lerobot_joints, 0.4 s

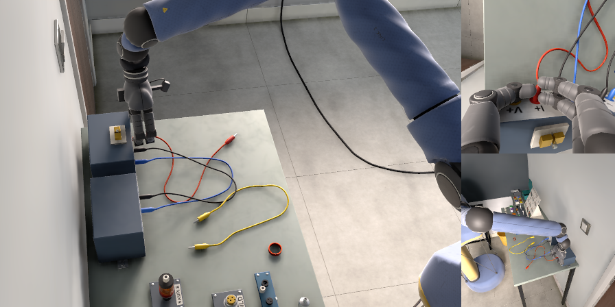R joints -17 116 -11 85 -54 43 13, 593 -818 38, 8 29 -95, 9 95 29, 1, tips 0 -14 159, 15 8 162, -15 11 161. Torso joints 566. Base. Camera 882 181 1248, -31 -55 -77, -90 42 6
{"j1.pos": -17.2, "j2.pos": 116.0, "j3.pos": -11.3, "j4.pos": 84.9, "j5.pos": -54.3, "j6.pos": 43.3, "j7.pos": 13.4, "grip.pos": 1, "thumb_x.pos": 0.0, "thumb_y.pos": -14.4, "thumb_z.pos": 158.6, "index_x.pos": 15.2, "index_y.pos": 7.9, "index_z.pos": 161.7, "middle_x.pos": -15.2, "middle_y.pos": 11.0, "middle_z.pos": 160.6, "t1.pos": 566.1, "forward.pos": 0.0, "left.pos": 0.0, "turn_left.pos": 0.0}

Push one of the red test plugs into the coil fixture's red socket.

{"j1.pos": -19.1, "j2.pos": 116.4, "j3.pos": -9.9, "j4.pos": 83.8, "j5.pos": -53.8, "j6.pos": 43.9, "j7.pos": 13.4, "grip.pos": 0, "thumb_x.pos": 0.0, "thumb_y.pos": -5.7, "thumb_z.pos": 153.6, "index_x.pos": 15.2, "index_y.pos": -1.0, "index_z.pos": 156.4, "middle_x.pos": -15.2, "middle_y.pos": 3.0, "middle_z.pos": 156.5, "t1.pos": 565.9, "forward.pos": 0.1, "left.pos": 0.0, "turn_left.pos": 0.0}
